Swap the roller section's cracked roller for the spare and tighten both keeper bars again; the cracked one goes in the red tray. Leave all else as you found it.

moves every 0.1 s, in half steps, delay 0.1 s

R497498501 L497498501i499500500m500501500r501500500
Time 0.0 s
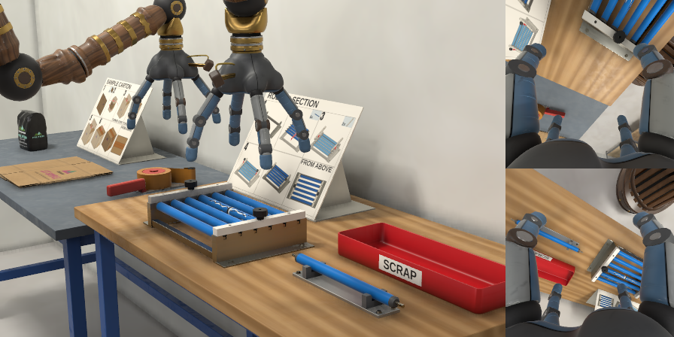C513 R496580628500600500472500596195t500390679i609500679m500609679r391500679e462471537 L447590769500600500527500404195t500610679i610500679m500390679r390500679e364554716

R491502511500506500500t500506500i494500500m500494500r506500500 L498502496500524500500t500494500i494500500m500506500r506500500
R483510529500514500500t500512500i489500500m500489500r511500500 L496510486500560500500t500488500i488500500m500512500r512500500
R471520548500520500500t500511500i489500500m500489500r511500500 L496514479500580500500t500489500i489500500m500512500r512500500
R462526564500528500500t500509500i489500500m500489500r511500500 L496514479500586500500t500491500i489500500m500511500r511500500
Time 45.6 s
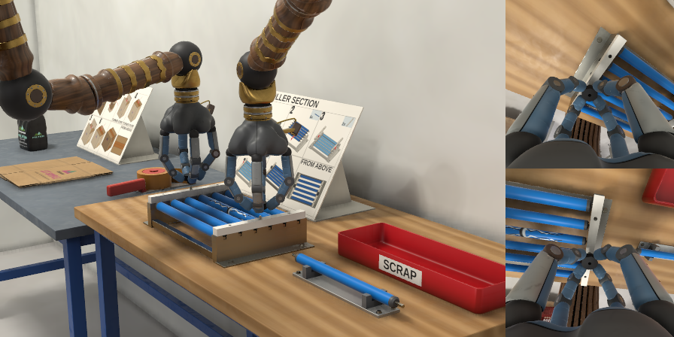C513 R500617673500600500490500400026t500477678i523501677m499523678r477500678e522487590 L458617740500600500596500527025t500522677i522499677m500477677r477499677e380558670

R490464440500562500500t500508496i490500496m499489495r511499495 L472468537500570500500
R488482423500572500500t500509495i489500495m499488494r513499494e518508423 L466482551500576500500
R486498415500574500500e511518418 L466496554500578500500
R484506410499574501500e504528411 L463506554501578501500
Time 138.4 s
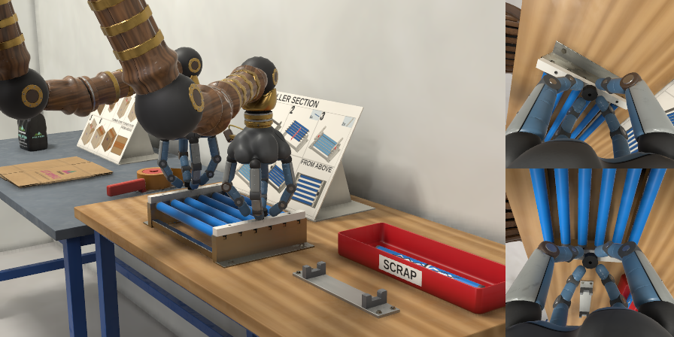C513 R500622673500600500599500486044t500468678i532498678m502531678r470502677e464551575 L458622740500600500471500596044t500532678i531498678m498469678r469502677e378558673

R500460497i512501501m499513501 L499458499r488499501
R505440490 L494440505r493499501
R510428482r497500500 L488426514
R522432460 L478430535t500501500i501500500
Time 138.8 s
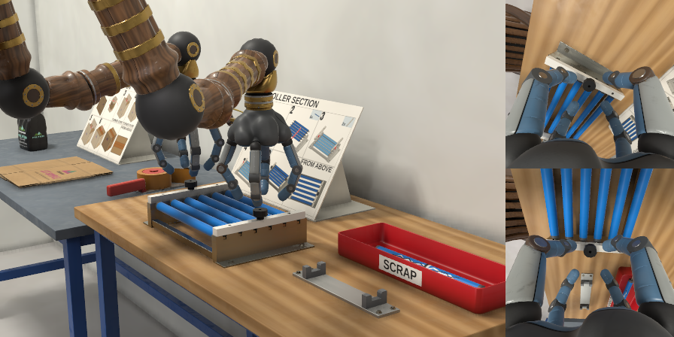C513 R501611672500600500599500485074t500453679i546499679m500546679r454500679e464551574 L457611741500600500471500596074t500546679i546500679m500453678r454500678e378557673

R534444440r499500500e508502473 L464444556
R542456428e505504468 L457456568
R543466423e499504470 L455464569
R537474432 L460470562
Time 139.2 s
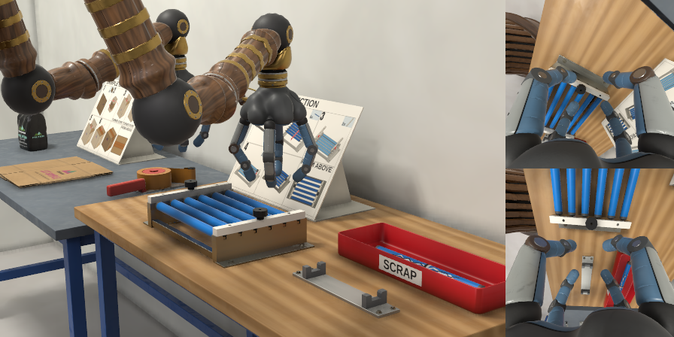C513 R509599659500600501599500485074t500453679i547499679m500547679r453500679e464552568 L450599753501600500471500596075t500547679i547500679m500453678r453500679e380556679

R531478446 L466476549
R518486467 L481484529
hold
L499498499
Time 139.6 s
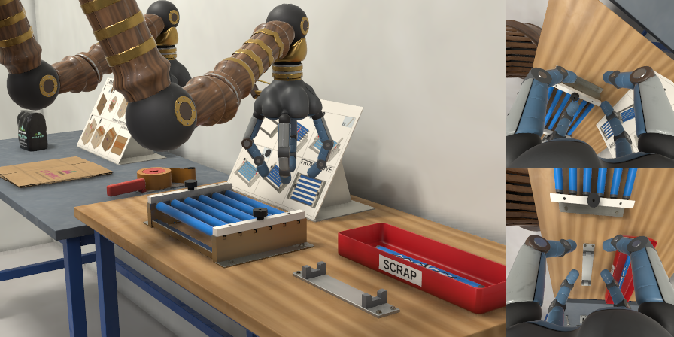C513 R515595650499600500599501485074t500453679i547500679m500547679r453500679e462553564 L444595763500600499471501596075t500547679i547500679m500453678r453500679e381554684

hold
hold
L499498496
hold
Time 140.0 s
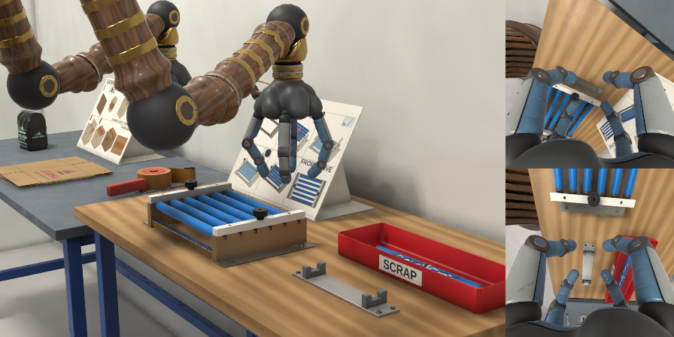C513 R515595650499600500599500485074t500453679i547500679m500547679r453500679e462553564 L444595763500600500471500596075t500547679i547500679m500453678r453500679e381554684

hold
hold
hold
hold
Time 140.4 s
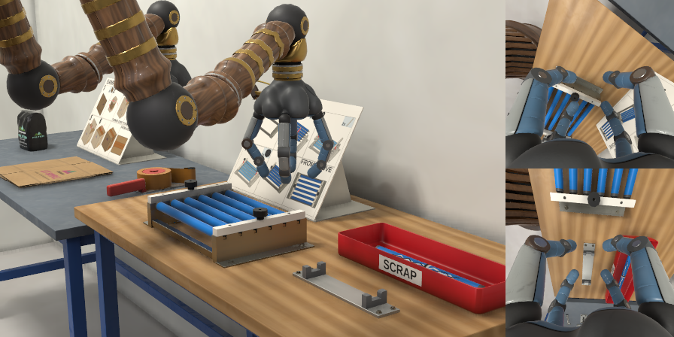C513 R515595650500600500599500485074t500453679i547500679m500547679r453500679e462553564 L444595763500600500471500596075t500547679i547500679m500453678r453500679e381554684

hold
hold
hold
hold
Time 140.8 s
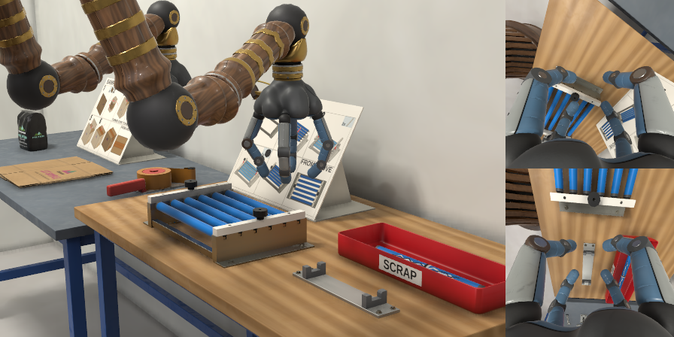C513 R515595650500600500599500485074t500453679i547500679m500547679r453500679e462553564 L444595763500600500471500596075t500547679i547500679m500453678r453500679e381554684

done
